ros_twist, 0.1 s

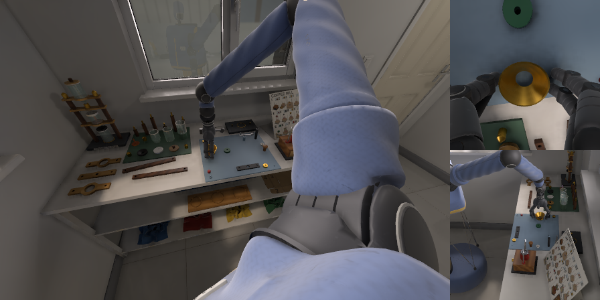R 691 -432 30, 0 1 -100, -76 65 1, 83, tips 0 -53 177, 15 55 178, -15 51 178. Base. Camera 119 -61 629, 57 -48 -66, -65 -76 0

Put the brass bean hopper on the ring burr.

twist: {linear: {x: 0.000, y: 0.000, z: 0.000}, angular: {x: 0.00, y: 0.00, z: 0.00}}
gripper: {position: 0.074}
thumb: {thumb_x: 0.000, thumb_y: 0.018, thumb_z: -0.005}
index: {index_x: 0.000, index_y: -0.011, index_z: -0.001}
middle: {middle_x: 0.000, middle_y: -0.018, middle_z: -0.005}
cmd_vel: {linear: {x: 0.000, y: 0.000}, angular: {z: 0.00}}
